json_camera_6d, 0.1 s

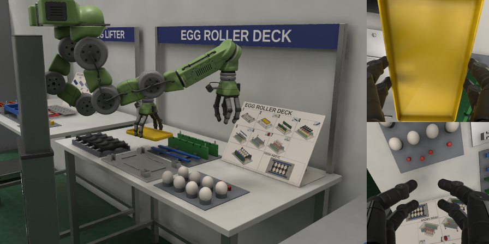R 166 -12 1467, 0 97 23, -43 -21 88, 30, tips 18 -23 146, 18 23 147, -18 23 147, -18 -23 147. L -172 47 1888, 0 97 24, 67 -18 72, 114, tips 18 65 148, 18 -64 147, -18 -65 148, -18 65 147. Base. Camera 1434, 0 -97 -23
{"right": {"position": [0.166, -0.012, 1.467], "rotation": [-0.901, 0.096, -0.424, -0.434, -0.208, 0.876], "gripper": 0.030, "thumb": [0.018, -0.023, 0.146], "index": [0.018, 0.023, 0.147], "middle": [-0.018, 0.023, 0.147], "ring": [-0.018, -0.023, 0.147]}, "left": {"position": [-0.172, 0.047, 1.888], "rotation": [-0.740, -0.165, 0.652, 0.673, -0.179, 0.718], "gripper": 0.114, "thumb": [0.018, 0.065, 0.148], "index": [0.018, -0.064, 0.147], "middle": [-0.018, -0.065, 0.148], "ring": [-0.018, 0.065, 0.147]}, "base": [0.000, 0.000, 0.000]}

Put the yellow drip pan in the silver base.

{"right": {"position": [0.166, -0.012, 1.468], "rotation": [-0.901, 0.097, -0.424, -0.435, -0.208, 0.876], "gripper": 0.031, "thumb": [0.018, -0.023, 0.146], "index": [0.018, 0.024, 0.147], "middle": [-0.018, 0.024, 0.147], "ring": [-0.018, -0.024, 0.147]}, "left": {"position": [-0.174, 0.067, 1.833], "rotation": [-0.716, -0.168, 0.678, 0.698, -0.162, 0.698], "gripper": 0.099, "thumb": [0.018, 0.042, 0.151], "index": [0.018, -0.028, 0.149], "middle": [-0.018, -0.028, 0.150], "ring": [-0.018, 0.027, 0.149]}, "base": [0.000, 0.000, 0.000]}
